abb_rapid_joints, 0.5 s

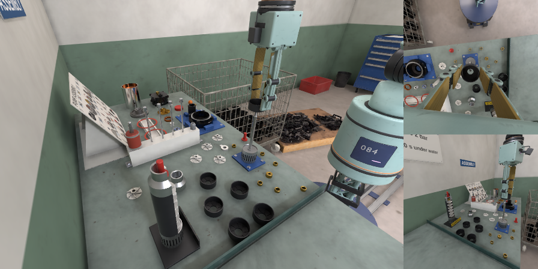R joints 37 22 114 0 44 -3, 545 -385 262, 0 0 -100, 56 83 0, 57. Torso joints 144. Base. Camera 1116 -163 508, -64 -53 -55, -63 78 -1
MoveAbsJ [36.8,21.9,114.1,0.1,44.1,-2.6], vmax, fine, tool0;
g_MoveTo 57.4;
Set_torso [143.8];
Set_base [0.0,0.0,0.0];

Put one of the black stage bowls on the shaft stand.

MoveAbsJ [36.7,23.4,115.3,-0.1,41.4,-2.3], vmax, fine, tool0;
g_MoveTo 51.9;
Set_base [-0.2,0.1,0.0];
